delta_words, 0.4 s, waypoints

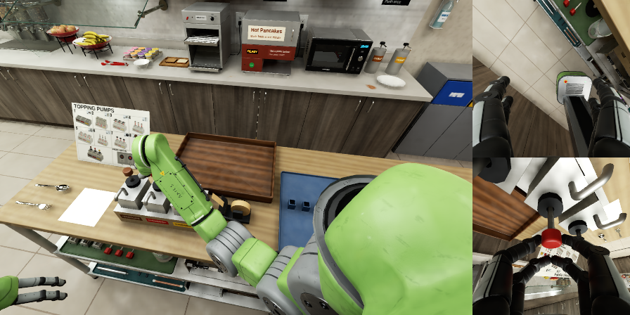R -300 547 497, -37 79 50, -80 0 -60, 26, tips 19 -20 147, 18 22 147, -18 6 142, -18 -8 143. L -510 615 93, 0 100 0, 82 0 57, 126, tips 18 74 147, 18 -74 147, -18 -74 147, -18 74 147. Base. Head -35 45. Camera 804, 0 71 71, 100 0 0

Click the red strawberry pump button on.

R down 17 away 1 close 15t500507498i500488497m500503501r500497501 B500500500
